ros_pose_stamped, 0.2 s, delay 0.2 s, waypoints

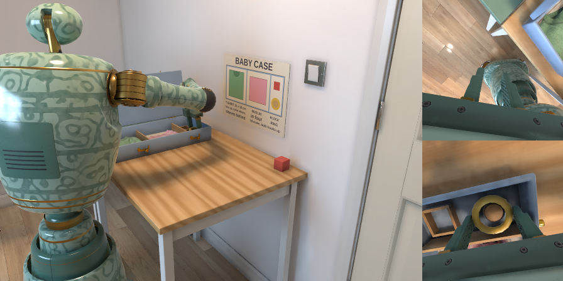R 606 -368 51, 10 -10 -99, -76 -65 -1, 68. L 363 183 161, 9 -10 -99, -29 -95 7, 30. Base. Camera -946 -601 592, 93 9 -36, 10 -100 0
right_pose: {position: {x: 0.6062, y: -0.3679, z: 0.0506}, orientation: {x: 0.906, y: -0.417, z: 0.064, w: 0.026}}
right_gripper: {position: 0.0677}
left_pose: {position: {x: 0.3634, y: 0.1829, z: 0.1606}, orientation: {x: 0.987, y: -0.146, z: 0.053, w: 0.043}}
left_gripper: {position: 0.0305}
base: {forward: 0.0000, left: 0.0000, turn_left: 0.000}

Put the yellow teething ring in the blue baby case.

right_pose: {position: {x: 0.6057, y: -0.3694, z: 0.0416}, orientation: {x: 0.906, y: -0.419, z: 0.060, w: 0.022}}
right_gripper: {position: 0.0629}
left_pose: {position: {x: 0.3631, y: 0.1829, z: 0.1606}, orientation: {x: 0.987, y: -0.147, z: 0.053, w: 0.042}}
base: {forward: 0.0005, left: 0.0000, turn_left: 0.000}
